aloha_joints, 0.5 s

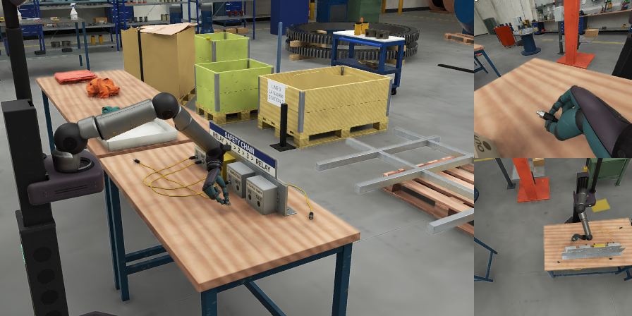R joints 14 74 27 67 110 -91 29, 579 -170 48, 26 -63 -73, -93 -36 -3, 4, tips 15 33 124, 16 60 125, 7 44 63, -10 41 57, -21 41 51. Torso joints 771. Base. Camera -187 -1751 915, 43 83 -37, 89 -46 0
[0.248, 1.289, 0.476, 1.178, 1.927, -1.585, 0.503, 0.04, 0.015, 0.033, 0.124, 0.016, 0.060, 0.125, 0.007, 0.044, 0.063, -0.010, 0.041, 0.057, -0.021, 0.041, 0.051, 0.771, 0.000, 0.000, 0.000]

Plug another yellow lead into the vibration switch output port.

[0.427, 1.219, 0.413, 1.192, 1.871, -1.488, 0.457, 0.00, 0.016, 0.041, 0.122, 0.017, 0.052, 0.122, 0.007, 0.045, 0.062, -0.010, 0.043, 0.056, -0.022, 0.042, 0.051, 0.771, 0.000, 0.000, 0.000]
